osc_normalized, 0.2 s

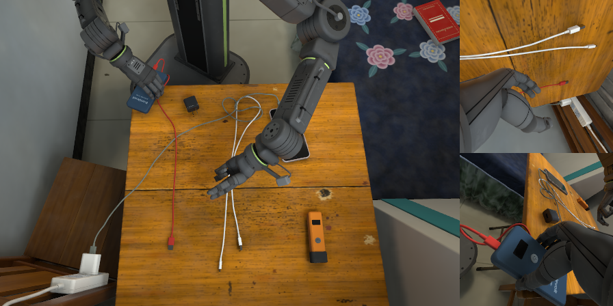R 270 99 668, 5 1 -100, -12 99 1, 63, tips 14 0 105, 16 76 106, 2 75 105, -11 76 102, -23 70 92. L 454 450 770, 91 -42 1, 6 14 99, 45, tips 13 -12 105, 19 -70 105, 5 -70 105, -8 -34 55, -18 -33 50. Base. Camera 586 580 1551, -28 -18 -94, -54 84 0

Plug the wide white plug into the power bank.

[0.000, 0.000, 0.000, 0.000, 0.000, 0.000, -0.19, 0.000, 0.000, 0.000, 0.000, 0.000, 0.000, 0.000, 0.000, 0.000, 0.000, 0.000, 0.000, 0.000, 0.000, 0.000, 0.009, 0.057, -0.040, 0.216, 0.177, -0.048, 0.30, 0.000, 0.011, 0.000, 0.000, 0.045, 0.000, 0.000, 0.050, -0.001, 0.000, 0.000, 0.000, 0.000, 0.000, 0.000, 0.000, 0.000, 0.000]
